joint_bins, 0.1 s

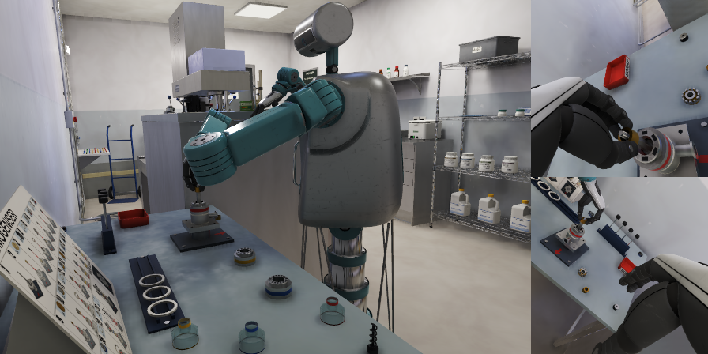R joints 67 69 -24 137 100 -89 21, 332 -228 348, 0 0 -100, 70 71 0, 96, tips 15 -12 123, 21 106 124, 4 106 125. L joints 61 49 -60 129 44 -84 55, 443 159 177, 0 -1 -100, -97 26 0, 14, tips 15 -32 124, 24 -61 126, 6 -60 125. Torso joints 365. Base. Camera -109 1109 393, 32 -93 -18, -95 -32 -3

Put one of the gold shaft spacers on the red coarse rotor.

128 128 128 128 128 128 128 255 128 128 128 128 128 128 128 128 128 124 128 126 127 123 132 128 1 128 128 128 128 128 128 128 128 128 128 128 128 128
